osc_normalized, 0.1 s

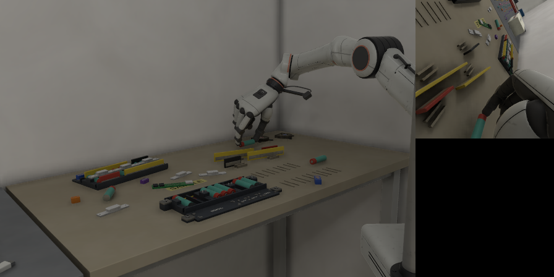R 673 435 840, 26 27 -93, -68 73 2, 38, tips 21 24 177, 21 105 178, 9 61 98, -14 57 88, -30 57 79. Base. Camera -748 472 1149, 98 7 -21, 6 -100 -3

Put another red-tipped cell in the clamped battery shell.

[-0.029, 0.003, 0.037, -0.015, 0.002, -0.027, 0.66, 0.000, 0.000, 0.000, 0.000, 0.000, 0.000, 0.000, 0.002, -0.013, 0.000, 0.000, -0.009, -0.005, 0.004, -0.009, 0.000, 0.000, 0.000]
